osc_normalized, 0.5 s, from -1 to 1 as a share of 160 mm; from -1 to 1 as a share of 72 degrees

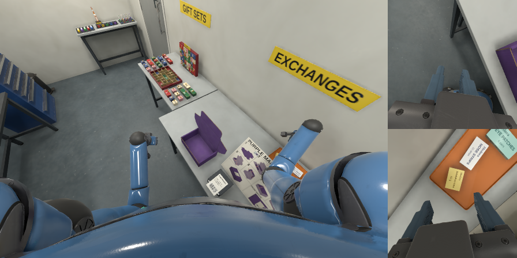R 402 -638 202, -1 -23 -97, -99 16 -2, 75. L 507 231 182, 41 -4 -91, -9 -100 0, 30. Base. Camera 100 -5 927, 55 -4 -84, -7 -100 0

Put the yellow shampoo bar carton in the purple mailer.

[-0.028, -0.152, -0.566, 0.065, 0.011, -0.255, -0.60, 0.000, 0.000, 0.000, 0.000, 0.000, 0.000, 0.36, 0.000, 0.000, 0.000]
